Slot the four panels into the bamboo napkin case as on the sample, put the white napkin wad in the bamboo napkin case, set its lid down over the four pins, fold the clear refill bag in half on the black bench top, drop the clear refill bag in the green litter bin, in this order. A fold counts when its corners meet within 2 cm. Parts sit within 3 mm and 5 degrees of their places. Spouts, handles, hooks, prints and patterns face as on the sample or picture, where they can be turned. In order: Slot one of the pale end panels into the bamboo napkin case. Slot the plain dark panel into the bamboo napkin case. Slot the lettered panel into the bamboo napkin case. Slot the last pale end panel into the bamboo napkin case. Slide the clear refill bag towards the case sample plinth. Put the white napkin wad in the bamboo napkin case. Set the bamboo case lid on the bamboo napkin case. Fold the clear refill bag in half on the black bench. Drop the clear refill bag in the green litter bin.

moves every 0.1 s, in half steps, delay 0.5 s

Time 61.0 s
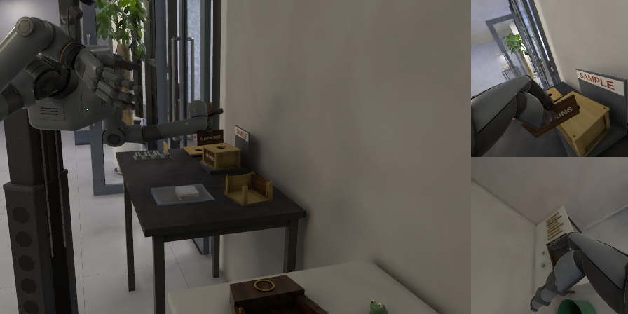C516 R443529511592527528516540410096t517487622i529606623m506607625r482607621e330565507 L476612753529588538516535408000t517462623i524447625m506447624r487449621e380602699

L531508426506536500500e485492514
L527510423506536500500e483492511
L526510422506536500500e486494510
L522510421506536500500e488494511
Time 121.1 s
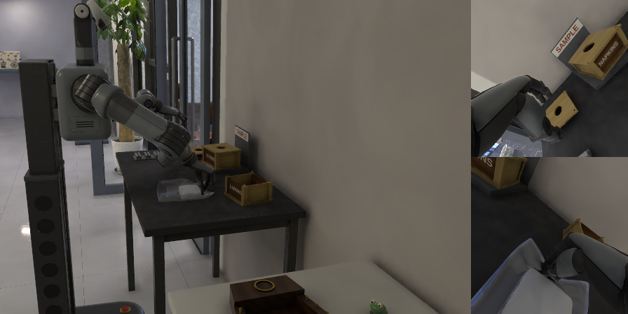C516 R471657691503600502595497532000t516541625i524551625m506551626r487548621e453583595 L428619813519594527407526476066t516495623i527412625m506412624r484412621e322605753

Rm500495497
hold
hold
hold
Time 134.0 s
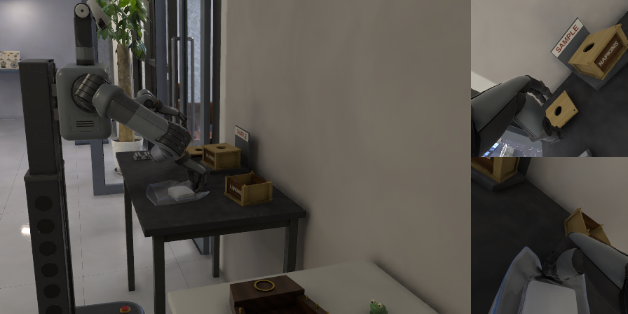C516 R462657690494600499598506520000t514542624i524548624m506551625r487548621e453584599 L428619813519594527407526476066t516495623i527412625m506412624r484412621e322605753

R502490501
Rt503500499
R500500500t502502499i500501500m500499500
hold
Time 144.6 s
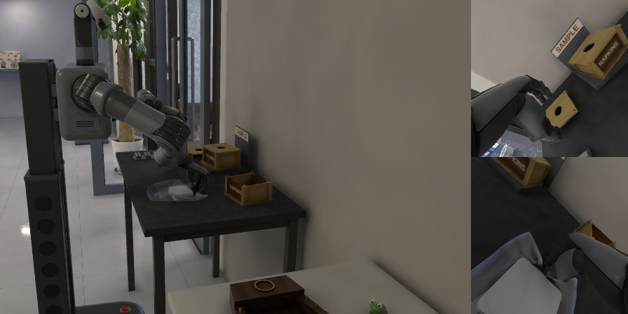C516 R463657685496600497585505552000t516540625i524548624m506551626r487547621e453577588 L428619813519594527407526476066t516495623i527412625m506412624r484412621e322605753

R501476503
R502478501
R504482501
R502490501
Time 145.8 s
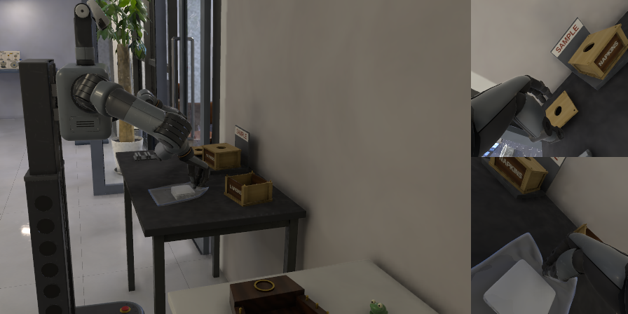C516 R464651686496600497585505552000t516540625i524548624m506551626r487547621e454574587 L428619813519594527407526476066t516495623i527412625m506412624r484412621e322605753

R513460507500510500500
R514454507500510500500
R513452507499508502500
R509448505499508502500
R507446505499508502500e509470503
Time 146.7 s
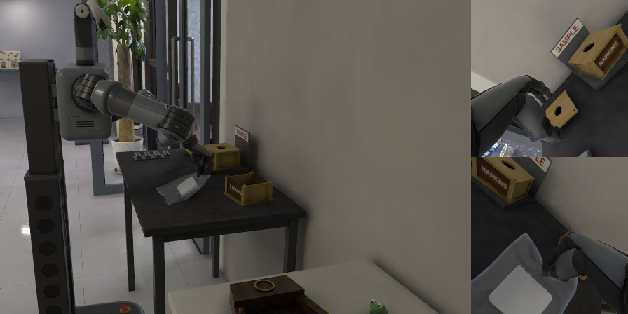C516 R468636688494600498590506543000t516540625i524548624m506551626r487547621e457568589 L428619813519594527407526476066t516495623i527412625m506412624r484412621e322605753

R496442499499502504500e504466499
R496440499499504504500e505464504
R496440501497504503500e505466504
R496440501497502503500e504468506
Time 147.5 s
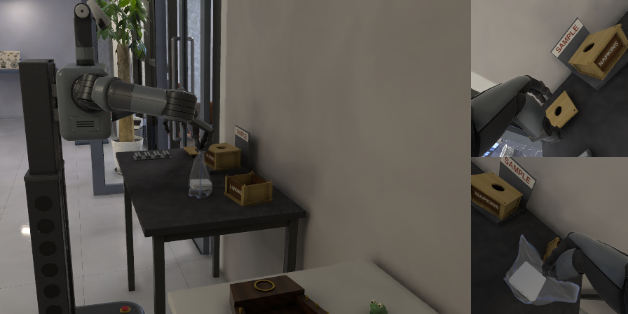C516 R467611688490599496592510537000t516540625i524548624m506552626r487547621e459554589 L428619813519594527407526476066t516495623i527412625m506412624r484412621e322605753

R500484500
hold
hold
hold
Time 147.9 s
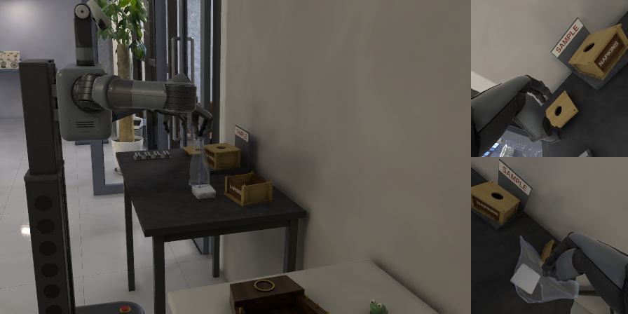C516 R466599688487599496592513536000t516540625i524548624m506551626r487547621e459548590 L428619813519594527407526476066t516495623i527412625m506412624r484412621e322605753

hold
hold
hold
hold
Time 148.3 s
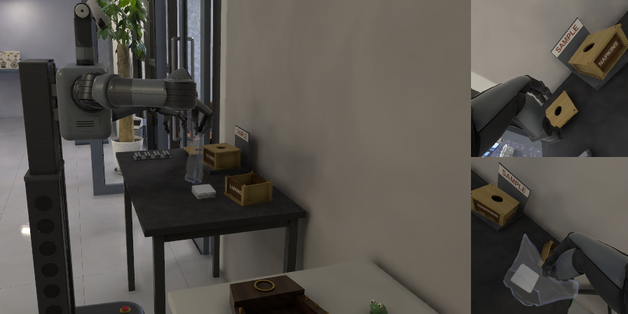C516 R466597688487599495592514536000t516540625i524548624m506551626r487547621e460547590 L428619813519594527407526476066t516495623i527412625m506412624r484412621e322605753

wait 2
R496500505499496502500
R492500512497492501500
R488500521496482501500
R482500532495472502500
R476500538495468502500
R475498540493464502500
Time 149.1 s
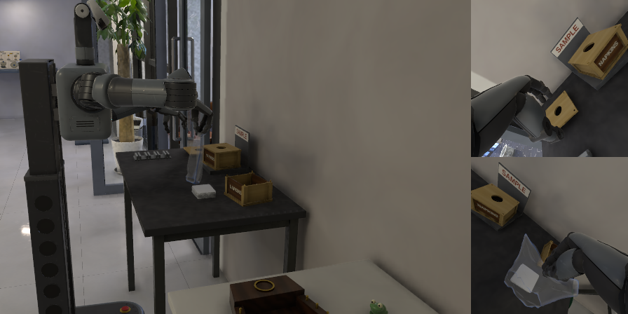C516 R466597688487599495592514537000t516540625i524548624m506552626r487547621e460547590 L428619813519594527407526476066t516495623i527412625m506412624r484412621e322605753

R475500542492464504500
R474500544494464504500
R475500542495464502500
R473498541493462502500
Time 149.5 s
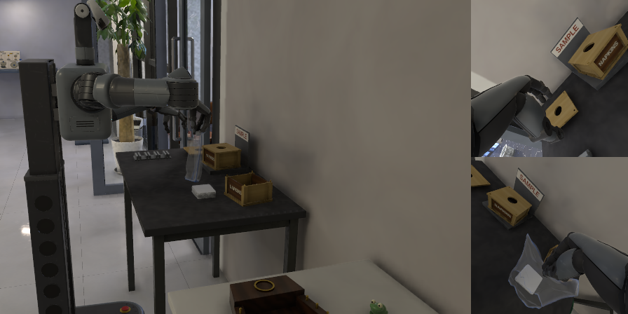C516 R463597693487599490585517549000t516540625i524548624m506552626r487547621e461547594 L428619813519594527407526476066t516495623i527412625m506412624r484412621e322605753

R473500541492462504500
R475500542494464504500e501492545
R475500542494464504500
R473500541493464502500
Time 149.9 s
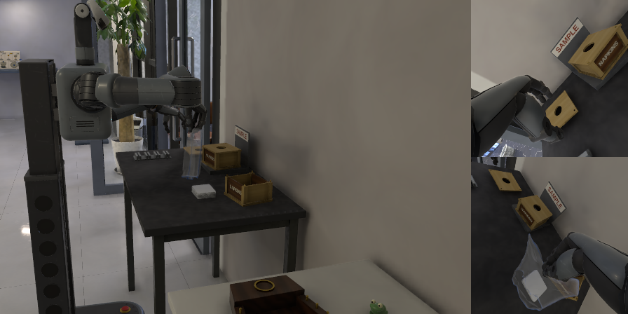C516 R457597702488598481568522570000t516540625i524548624m506552626r487547621e462547602 L428619813519594527407526476066t516495623i527412625m506412624r484412621e322605753

R473500541493464502500
R473500541495464502500
R473500541494464504500
R473500541492464504500
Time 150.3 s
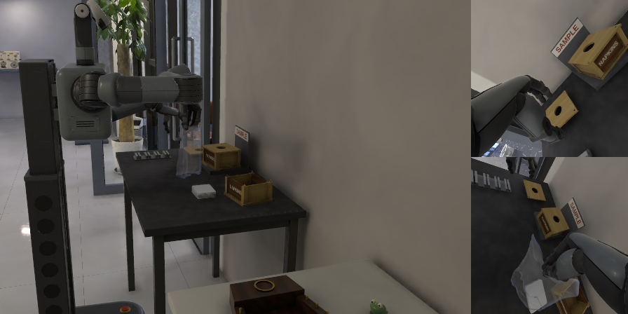C516 R451597712493596472543528586000t515540625i524548624m506552626r487547621e463545615 L428619813519594527407526476066t516495623i527412625m506412624r484412621e322605753

R473500541493464502500
R473500539495464502500
R473500539494464504500
R473500539492464504500
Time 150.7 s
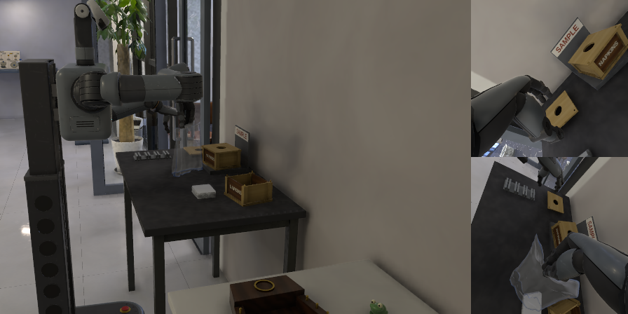C516 R446597720499594467520533592000t515540625i524548624m506552626r487547621e462545623 L428619813519594527407526476066t516495623i527412625m506412624r484412621e322605753

R473510539493464502500
R475524536495466502500
R483548524497478501500
R494568511499490502500
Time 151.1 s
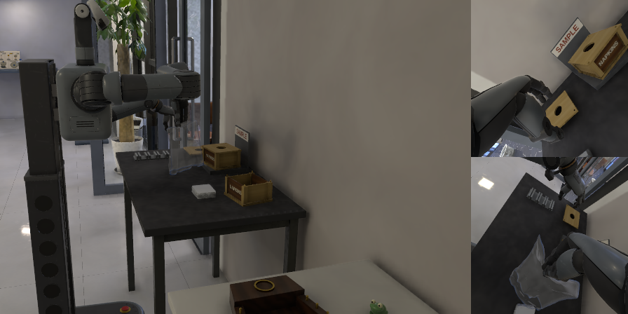C516 R440597729506592462494538592000t515540625i524548624m506552626r487547621e460545635 L428619813519594527407526476066t516495623i527412625m506412624r484412621e322605753

R499576502e496530505
R499576502
R499574502
R498570506
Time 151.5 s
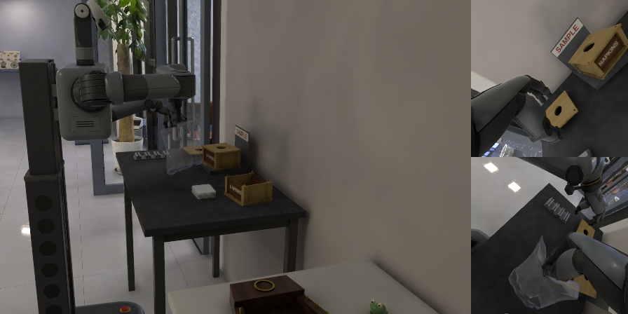C516 R435602737515591461469542585000t515540625i524548624m506552626r487547621e454548649 L428619813519594527407526476066t516495623i527412625m506412624r484412621e322605753

R497568508
R497566509
R496564511
R495562513e482520521
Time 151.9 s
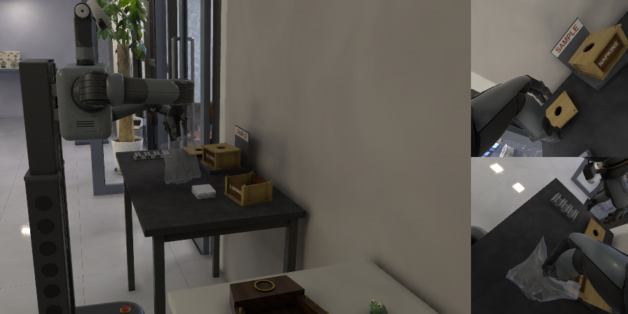C516 R435619738515591461468542585000t515540625i524548624m506552626r487547621e452555650 L429619813519594527407526476066t516495623i527412625m506412624r484412621e322605753

R495560515e481510525
R494558517501500498500
R494558517
R494556517
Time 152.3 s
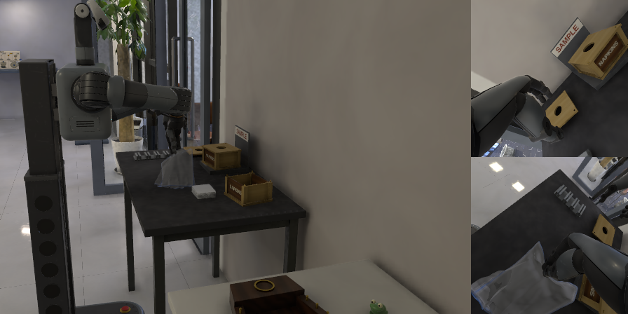C516 R434632740515591460468542585000t515540625i524548624m506552626r487547621e450561652 L428619813519594527407526476066t516495623i527412625m506412624r484412621e322605753

R495546513
R497534509
R498516506
R499504502
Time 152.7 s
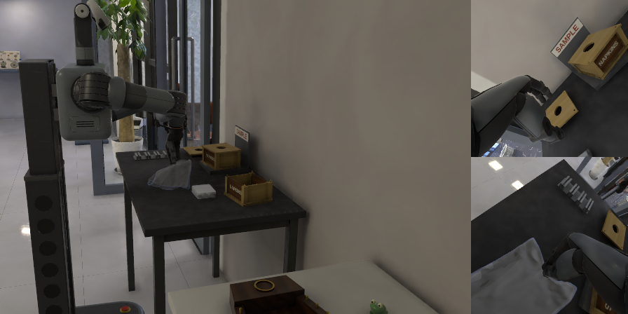C516 R433647744515591460468543585000t515540625i524548624m506552626r487547621e444567658 L428619813519594527407526476066t516495623i527412625m506412624r484412621e322605753

hold
hold
hold
hold
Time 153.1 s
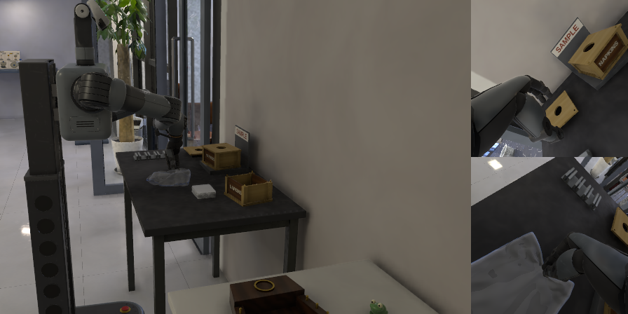C516 R432654746515591460468542585000t515540625i524548624m506552626r487547621e440571661 L428619813519594527407526476066t516495623i527412625m506412624r484412621e322605753

hold
hold
hold
hold
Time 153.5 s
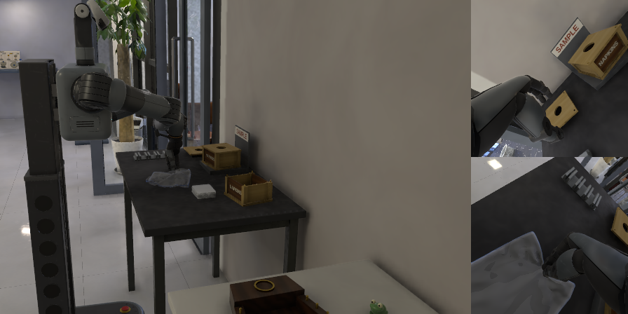C516 R432654746515591461468542585000t515540625i524548624m506552626r487547621e439571661 L428619813519594527407526476066t516495623i527412625m506412624r484412621e322605753

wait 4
R500494500
R500490500t504523491r500501500
R501492498t503514495i500497499m500496497r500505500
R501496498t502499498i501508501m500507499r499510500
Rt501488499i501515501m500511500r498520502
Rt501485499i502516500m500512499r499515501
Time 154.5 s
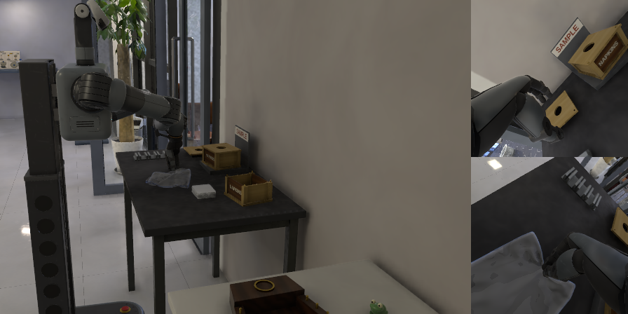C516 R432654746515591461468542585000t515540625i524548624m506552626r487547621e440571661 L428619813519594527407526476066t516495623i527412625m506412624r484412621e322605753

Rt501488500m500510499r499508499
Rt500495500m500505499r500502498
hold
R500498500i500501500r500501500
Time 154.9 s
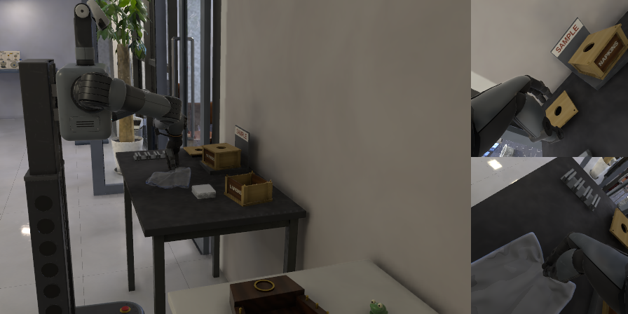C516 R432653746515591461468542585000t515540624i524551625m506555625r487554621e440571661 L428619813519594527407526476066t516495623i527412625m506412624r484412621e322605753

R498488506
R497474509t500498500i500503500m500503500r500503500
R497452508506504502500t500492500i501509500m500508500r499508500
R498434506515510505500t500487500i501514500m500513500r499511500e538466471
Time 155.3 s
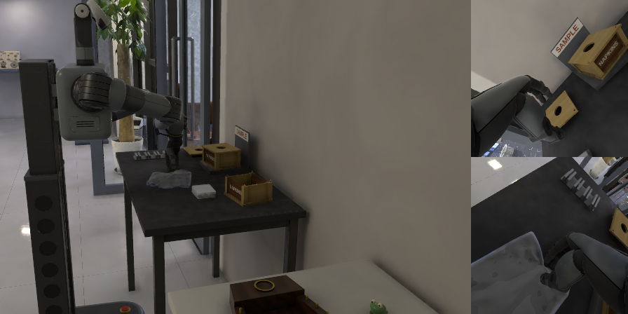C516 R432653746515591461468542585022t517527623i525565625m506566624r486566621e440570661 L428619813519594527407526476066t516495623i527412625m506412624r484412621e322605753

R503428497523516506500t500483500i502517500m500516500r499513501e553456453
R508432484527520507500t500482500i502517500m500517500r499515501e557464435
R511442474525524507500t500481500i502517500m500518500r499517500
R516454466523528506500t501483500i502517500m500518500r498517499
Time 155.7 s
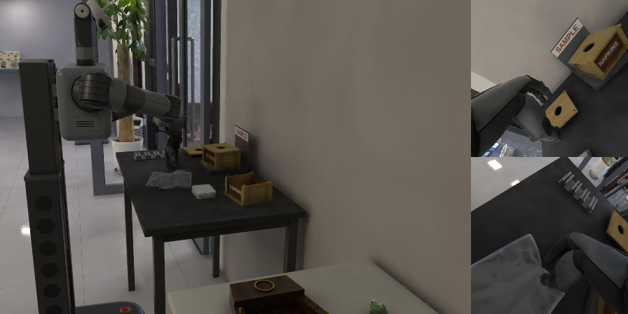C516 R431647748514591462469541586027t516525623i526569625m506569624r485569621e441568660 L428619813519594527407526476066t516495623i527412625m506412624r484412621e322605753

R524474457518532504500t501486499i501513499m500514500r498516499
R530490451512536502500r499511500
R534498446508536501500t500496499
R537500445506536502500i500501500r500502500
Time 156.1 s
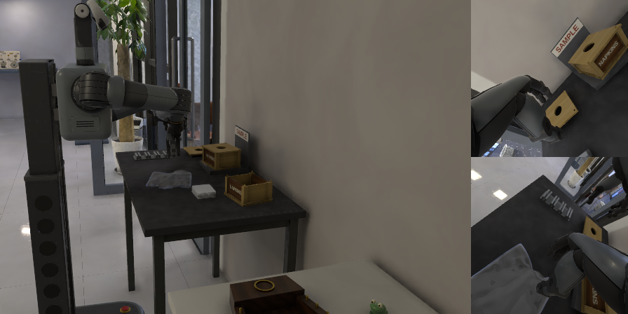C516 R432634746507597476478525594063t516507624i527587625m506587625r484585622e450562651 L428619813519594527407526476066t516495623i527412625m506412624r484412621e322605753

R535500444506536502500
R534500446506536500500
R534500446506538500500e503514437
R534500446506538500500e501512439
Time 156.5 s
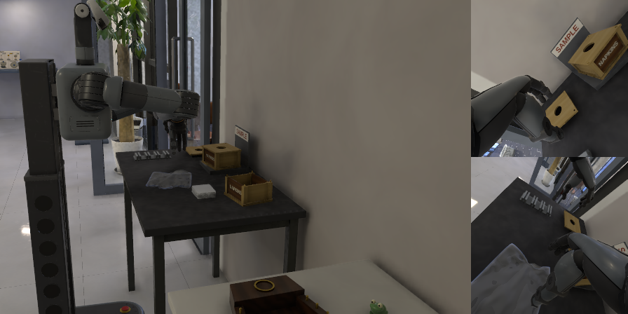C516 R438629736500599489506511599096t517491623i529603624m506603625r482604621e459562631 L428619813519594527407526476066t516495623i527412625m506412624r484412621e322605753

R534500446506536500500e496516439
R535500444506536500500e494514440
R535500444506536500500
R534500446506536500500
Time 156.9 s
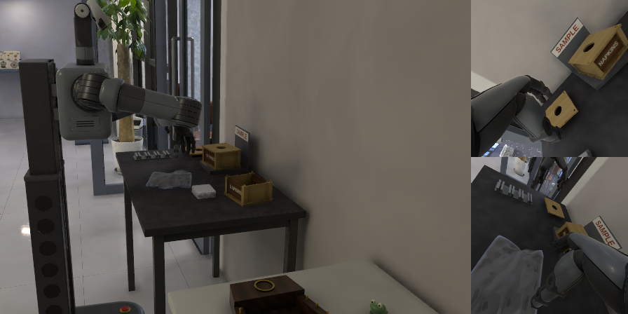C516 R445629726497600493529507595096t517490623i529603624m506604625r482604621e461566620 L428619813519594527407526476066t516495623i527412625m506412624r484412621e322605753

R534498446506536500500
R534500446506536500500
R534500446506536500500
R532500446506536500500e484506456
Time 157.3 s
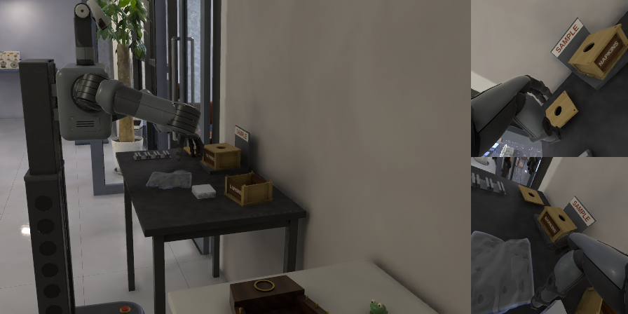C516 R453629712496600501558502582096t517490623i529603624m506604625r482604621e460569603 L428619813519594527407526476066t516495623i527412625m506412624r484412621e322605753

R532500446506536500500e483504458
R531504447506536500500e482508460
R529520453506532500500e480516467
R525538460504528499500e481522476
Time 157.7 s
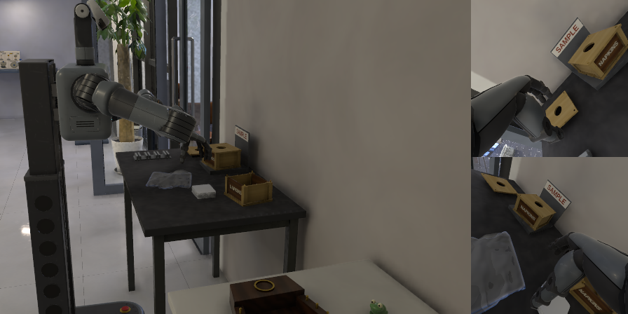C516 R461628701497600507578498563096t517490623i529603624m506604625r482604621e456573592 L428619813519594527407526476066t516495623i527412625m506412624r484412621e322605753

R515542476503516499500e485520488
R505534491e492514497
R500518500500502500500
hold
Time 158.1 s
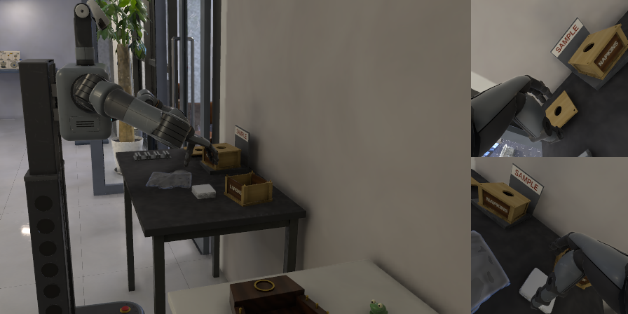C516 R468630690499599513592495540096t517490623i529603624m506604625r482604621e452575583 L428619813519594527407526476066t516495623i527412625m506412624r484412621e322605753

hold
hold
R500512500
R500528500
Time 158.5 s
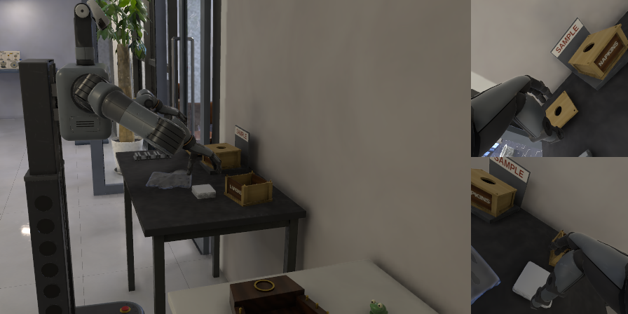C516 R470637687501599514594495533096t517490623i529603624m506604625r482604621e450578581 L428619813519594527407526476066t516495623i527412625m506412624r484412621e322605753

R499546502
R501560503
R502560501
R500548500e494518506
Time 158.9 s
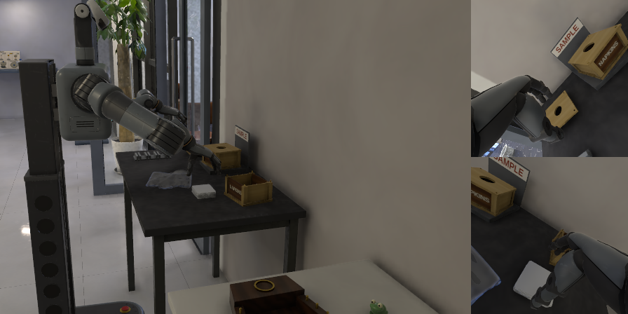C516 R470638687501599514594495532096t517490623i529603624m506604625r482604621e450579582 L428619813519594527407526476066t516495623i527412625m506412624r484412621e322605753

R498538499e496510505
R500528500
R500514500
hold
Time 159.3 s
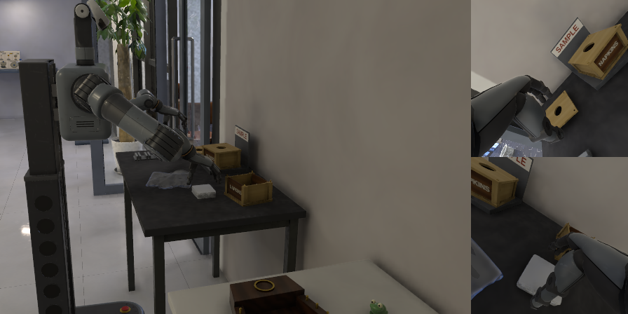C516 R470648687500599514594495532096t517490623i529603624m506604625r482604621e448583583 L428619813519594527407526476066t516495623i527412625m506412624r484412621e322605753

hold
Rt500506501i500496501m500497500r500498500
Rt500512501i499490500m500492500r501492500
Rt500515501i499487500m500488500r501489500
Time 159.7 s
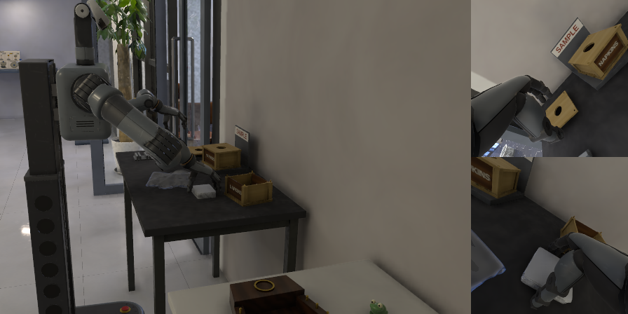C516 R470655687501599514594495532096t517490623i529603624m506604625r482604621e447586584 L428619813519594527407526476066t516495623i527412625m506412624r484412621e322605753

Rt500512500i499490500m500488500r501489500
Rt500502500m500493500r501493500
Rt500505500i500496500m500498500r501492500
Rt500510500i500494500m500498500r501493500
Rt500514500i499493500m500497500
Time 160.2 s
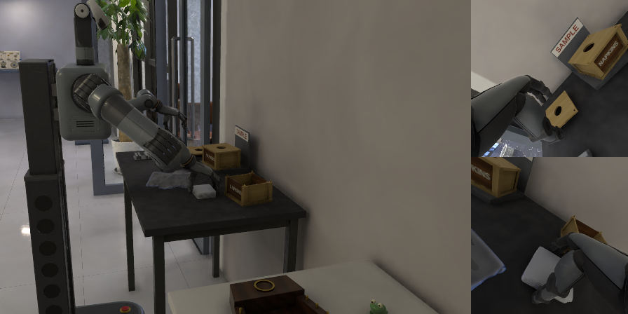C516 R470656687501599514594495532082t517498624i528596625m506598625r483599621e447586584 L428619813519594527407526476066t516495623i527412625m506412624r484412621e322605753

hold
Rt500510500i500494500m500496500r500496500
Rt500509499i500494499r500495500
R500502500i500494500m500496500
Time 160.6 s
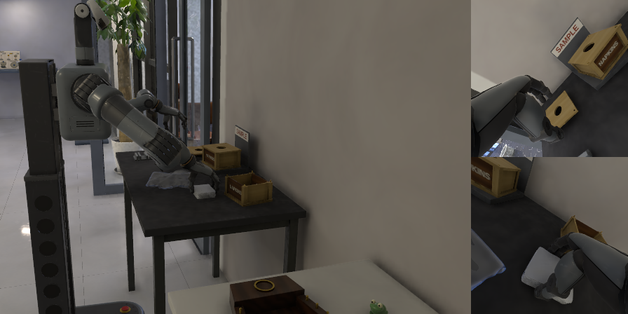C516 R470656687501599514594495532067t517506624i527588625m506590625r484587621e447586584 L428619813519594527407526476066t516495623i527412625m506412624r484412621e322605753

Rt500506499r500495500
Rt500504500m500496500r501494500
R500498500t500502500i500497500m500497500
R500488500t500502500i500498500
R501472498m500499500
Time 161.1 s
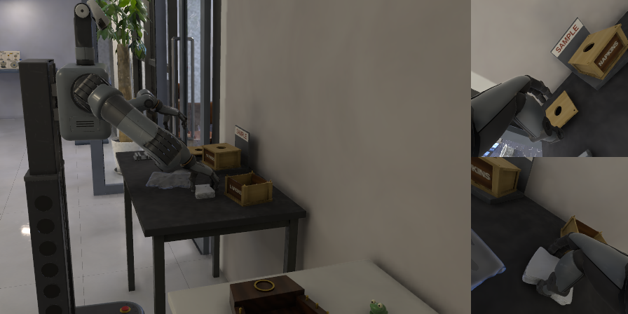C516 R470656687501599514594495532055t517513624i527583625m506587625r484584621e447586584 L428619813519594527407526476066t516495623i527412625m506412624r484412621e322605753

R503446499500504500500t500503500i500499500
R507422498500510500500e516470497
R513410498500522500500t500503500e519470507
R520410498501532498500e519478517
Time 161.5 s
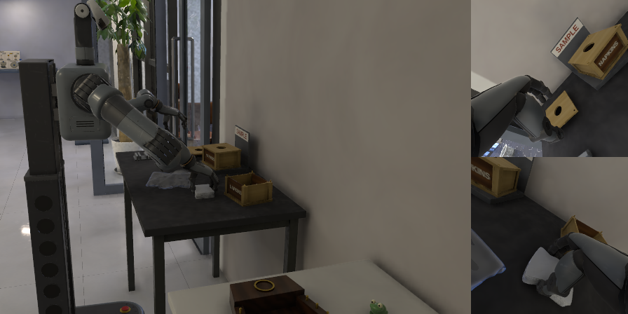C516 R470655687501599514594495532055t517511624i527582625m506584625r484581622e447586584 L428619813519594527407526476066t516495623i527412625m506412624r484412621e322605753

R524422498499534497500
R529436496498536499500i500499500
R534456495498538499500
R538472494499536497500
